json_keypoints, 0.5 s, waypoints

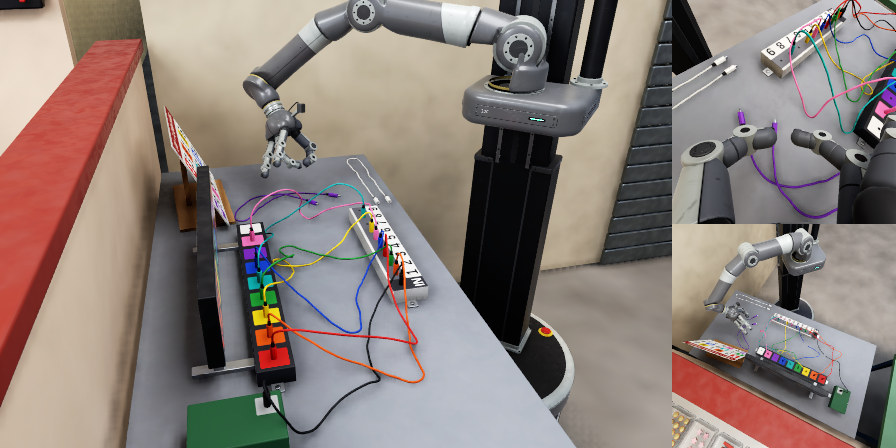R 281 -508 914, 21 67 -71, 98 -12 17, 16, tips 0 -21 158, 30 125 157, 0 19 161, -30 124 157. Base. Camera 1479 369 1535, -74 -47 -48, -53 85 -1
{"arm": {"points": [256.0, -588.2, 999.0, 263.6, -505.3, 910.7, 299.2, -509.8, 917.0], "thumb": [0.0, -21.0, 157.8], "index": [30.3, 124.7, 156.9], "middle": [0.0, 18.7, 160.6], "ring": [-30.3, 124.4, 157.1]}, "base": [0.0, 0.0, 0.000]}

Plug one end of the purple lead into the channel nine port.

{"arm": {"points": [255.8, -595.7, 946.7, 263.2, -512.9, 858.3, 299.3, -517.5, 864.8], "thumb": [0.0, -21.1, 157.9], "middle": [0.0, 18.2, 160.5], "ring": [-30.3, 124.2, 157.4]}, "base": [0.1, 0.0, 0.001]}
